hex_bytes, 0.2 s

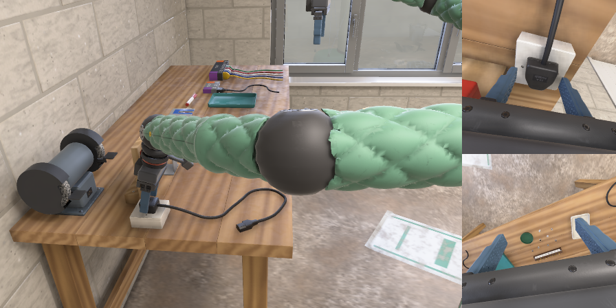R 273 254 1262, 0 100 0, -30 0 -95, 110. L -243 584 853, -25 97 3, -12 0 -99, 68. Camera 647, -2 47 88, 100 4 0

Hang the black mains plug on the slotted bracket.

8017FA80280080080000081F7FA895800800800623
